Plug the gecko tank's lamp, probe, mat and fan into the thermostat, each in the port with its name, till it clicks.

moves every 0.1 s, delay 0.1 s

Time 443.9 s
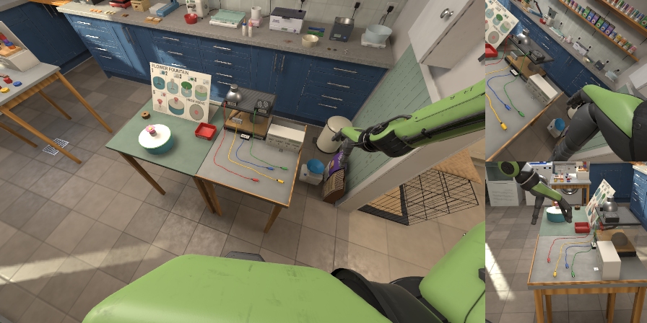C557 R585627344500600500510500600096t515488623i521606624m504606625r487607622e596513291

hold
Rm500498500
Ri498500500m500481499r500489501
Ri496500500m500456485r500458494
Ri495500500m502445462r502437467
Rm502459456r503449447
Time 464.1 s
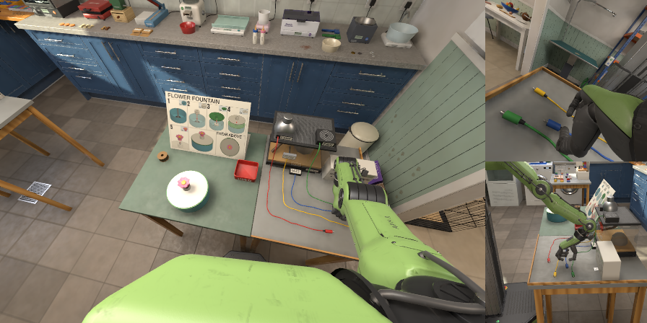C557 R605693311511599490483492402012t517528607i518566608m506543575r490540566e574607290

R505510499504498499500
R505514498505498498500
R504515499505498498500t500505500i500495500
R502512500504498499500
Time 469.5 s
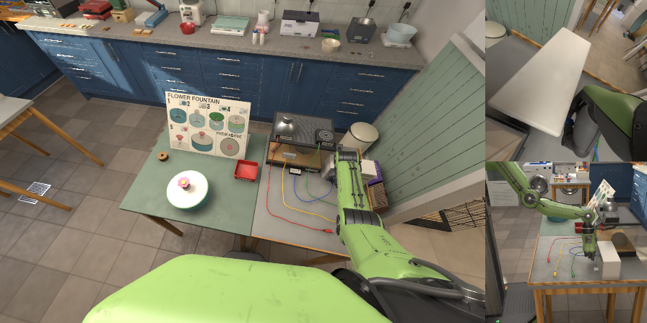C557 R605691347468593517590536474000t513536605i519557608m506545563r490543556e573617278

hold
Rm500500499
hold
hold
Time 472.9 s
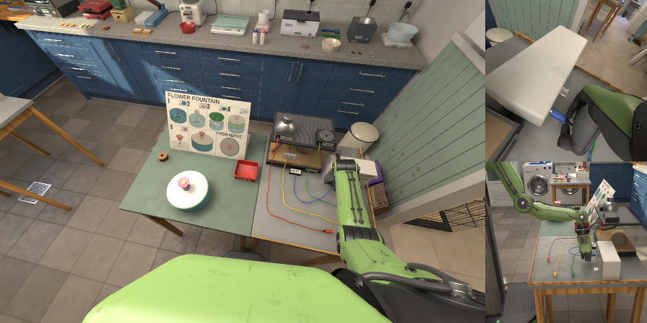C557 R603693342470593520592534480003t517533606i518559608m507544574r490540566e573622267

Rt500503500i501495500
Rt500503500i500495500
Rt500503500i500496500
Rt500500499i500498498
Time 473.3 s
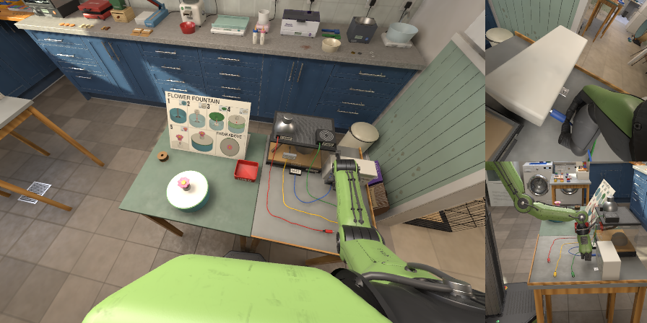C557 R603693342470593520592534480000t517536606i519554608m507544574r490540566e573622267

Rt501506497i502493496m500500498r500500498
Rt501510494i502489493m500500497r500500497
Rt501512494i502489493m500500497r500500497
R500499500i501489493m500500497r500500497
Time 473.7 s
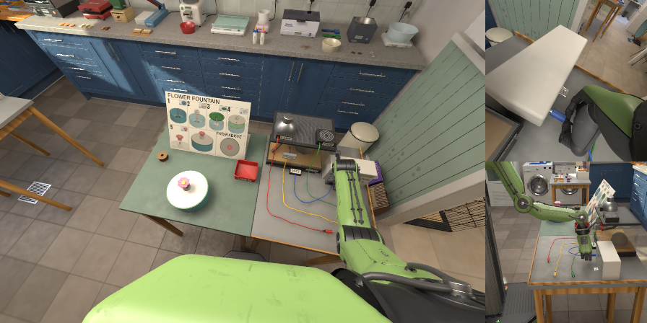C557 R603693342470593520592534480000t518537605i520552607m507544572r490540564e573622267

Rm500500497r500500497
Rt501507497i501492496m500500497
Rt501504499i501495498m500500497r500501497
Rm500500497
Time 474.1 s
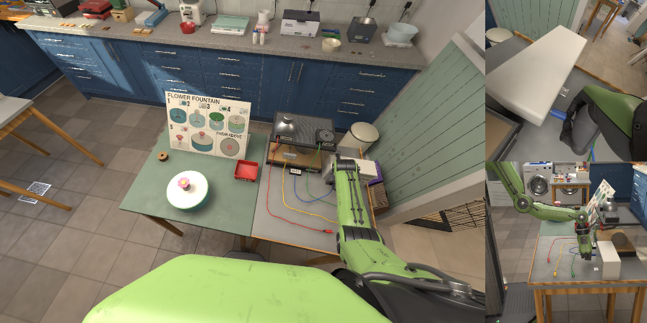C557 R603693342470593520592533480000t517540605i520550607m507544568r490540560e573622267

R501498502m500500497r500501497
R502497503m500500497
R502497505t501506498i500494496r500501498
R502497507501499500500t501507497i500493495m500501498
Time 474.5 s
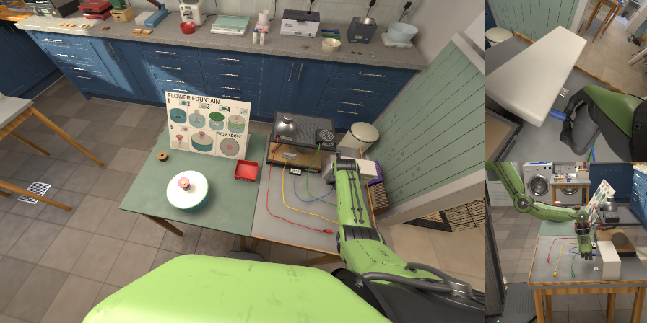C557 R604692342470593520592533480000t517539605i521549608m507544564r490542557e573622268

R501498509t502508496i501492494r500501499
R501498510t502509495r500501499
R501498508t502511494i502490492
R502498507500500500500i503489492
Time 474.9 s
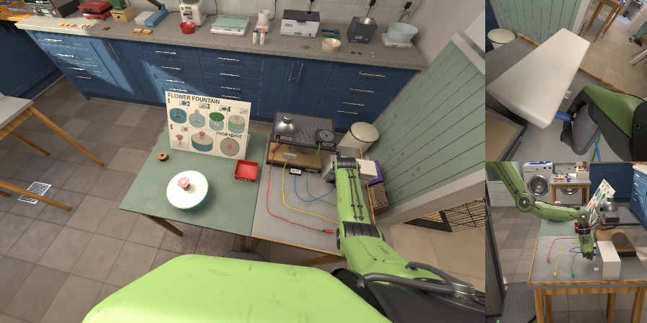C557 R604692344470593520592534481000t516540605i519549608m507545562r490543556e573621270

Rt503511494
hold
R501498506
hold
hold
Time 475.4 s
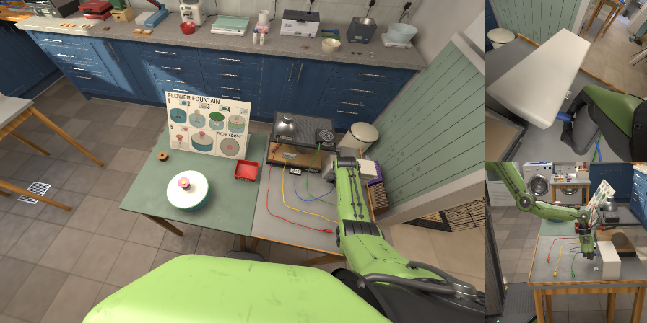C557 R604692345470593520592534481000t516540605i519549608m507545562r490543555e573621271

R501499502t503509495i502491493m500500502r500500501
R500500499499500500500t502501498i500501497m500498504r500498505
R500500498t502493501i499512500m500498509r500499505
Rt501489502i498515500m500499508r500497507
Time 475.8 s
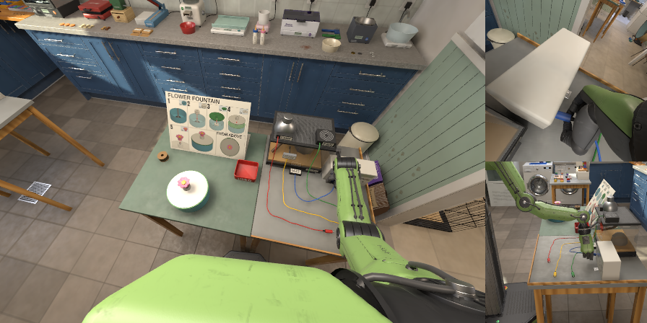C557 R604692344470593520592534480000t516539605i519551607m507544563r490542558e573621270

R500498499t501488503i498513501m500500507r500499507
R500498499499500500500t500493500i499507500m500500504r500499505
R500496498t500498499i500502500m500500504
R499492497500499499500t500501499
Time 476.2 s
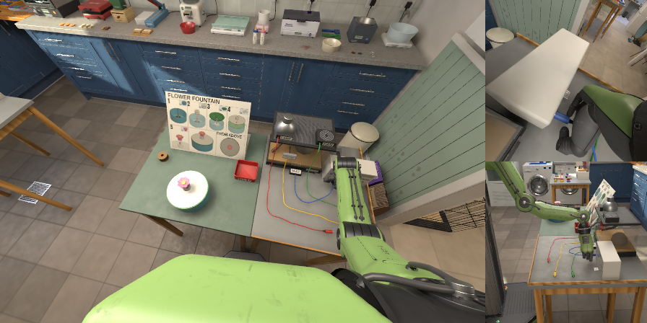C557 R604692343470593519592534480012t517527607i517566608m507543572r490540566e573621269

R498489490500499498500i500499500
R497487482501498497500
R494489473502496496500
R492491468503495496500
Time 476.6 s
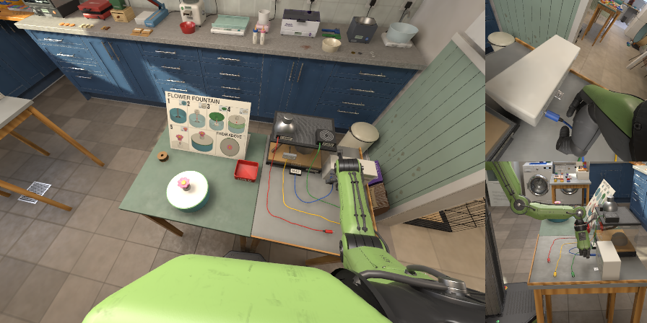C557 R603687338473594519594530483011t518528607i517565608m507544574r490540566e574624262

R492493471502496496500
R493496478501497498500
R495499489501498499500
R498500497
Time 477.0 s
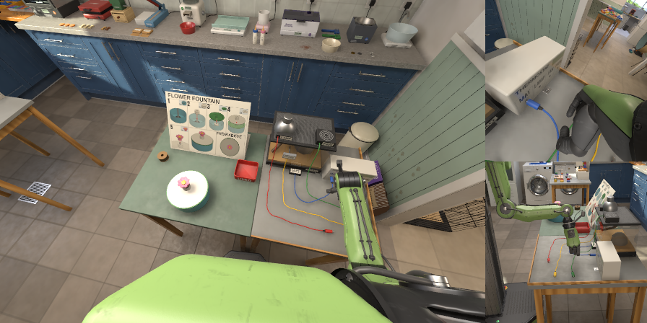C557 R601684327477595521596526489011t518529607i517565608m507544574r490540566e576627247

hold
hold
hold
R501499508500501501500
R504499518499502502500
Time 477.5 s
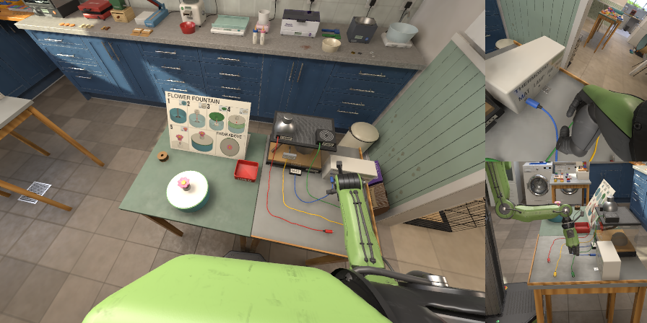C557 R600684326477595521596526490011t518529607i517565608m507544574r490540566e576627245

R506502526498504503500
R506506529498505504500
R504510523498505504500
R503511515499503503500
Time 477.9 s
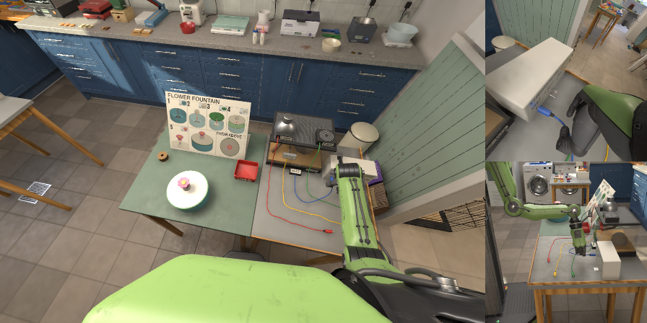C557 R602685336474594520594530484011t518529607i517565608m507544574r490540566e574625257

R502512508
R502512505500500501500
R501510503500500501500
R501508502
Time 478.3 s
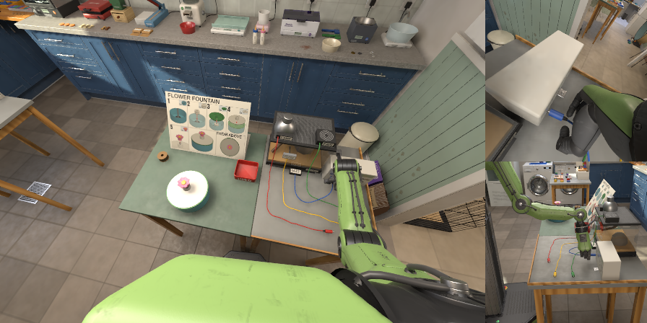C557 R603690341471594520593533481011t518529607i517565608m507544574r490540566e573623266

R500504501
R500501500
hold
Rt500504500i501495500
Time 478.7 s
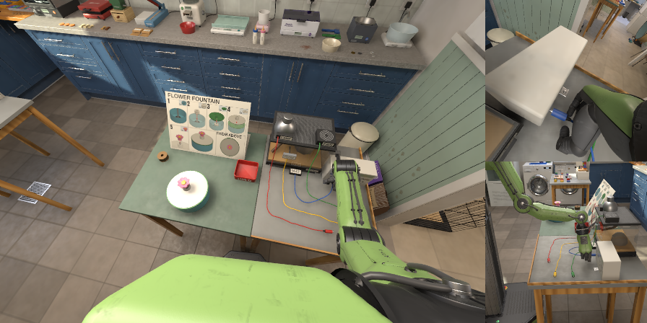C557 R603693342470593520592533481011t518529607i517565608m507544574r490540566e573623267

hold
Rt500504500i501495500
Ri500495500
Rt500502500i500495500
